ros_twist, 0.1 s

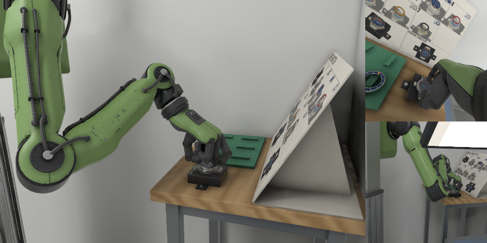R 375 -329 32, 6 2 -100, 59 -81 2, 16, tips 18 25 106, 18 68 108, 6 44 65, -10 42 57. Base. Camera 58 -939 331, 38 89 -27, 92 -40 -3

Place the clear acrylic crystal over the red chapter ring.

twist: {linear: {x: 0.000, y: 0.000, z: 0.000}, angular: {x: 0.00, y: 0.00, z: 0.00}}
gripper: {position: 0.016}
thumb: {thumb_x: 0.005, thumb_y: -0.015, thumb_z: 0.005}
index: {index_x: -0.001, index_y: 0.020, index_z: 0.005}
middle: {middle_x: 0.000, middle_y: 0.000, middle_z: 0.000}
ring: {ring_x: 0.000, ring_y: 0.000, ring_z: 0.000}
cmd_vel: {linear: {x: 0.000, y: 0.000}, angular: {z: 0.00}}
